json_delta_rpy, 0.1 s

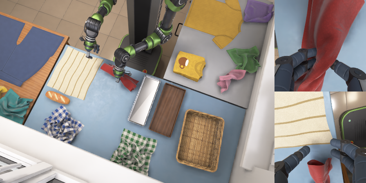R 381 -200 113, 14 0 -99, -98 14 -14, 40, tips 0 -29 146, 12 28 147, -12 28 147. L 450 27 43, 0 -1 -100, 100 0 0, 7, tips 0 12 142, 12 -13 145, -12 -12 145. Base. Camera 784 273 1268, -22 -7 -97, -36 93 1

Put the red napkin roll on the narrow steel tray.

{"left": {"position": {"x": 0.3, "y": 0.4, "z": 2.6}, "rotation": {"roll": 0.2, "pitch": 0.1, "yaw": 0.0}, "grip": 0.00}}
